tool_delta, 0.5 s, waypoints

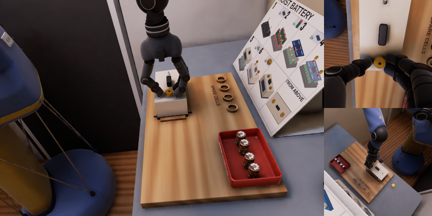R -40 394 556, 0 100 0, 100 0 1, 28, tips 0 -26 176, 15 24 178, -15 25 178. Base. Camera 515, -9 64 76, 99 15 0

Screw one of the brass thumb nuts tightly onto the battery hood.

R498502495500500417502t500499500i500502500m500501500 B500500500
